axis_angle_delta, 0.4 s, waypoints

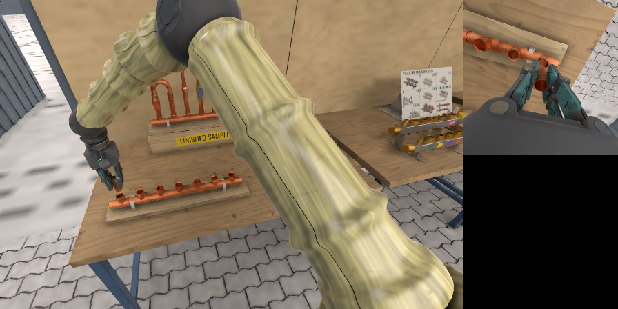R 751 243 130, 0 0 -100, -3 100 0, 18. Base. Head -14 37. Camera 135 -21 648, 78 -19 -60, -24 -97 0

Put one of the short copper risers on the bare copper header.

position: -0.9 0.2 -1.5; gripper: 0.0
base: 0.0 0.0 0.0
head: 0.1 0.0
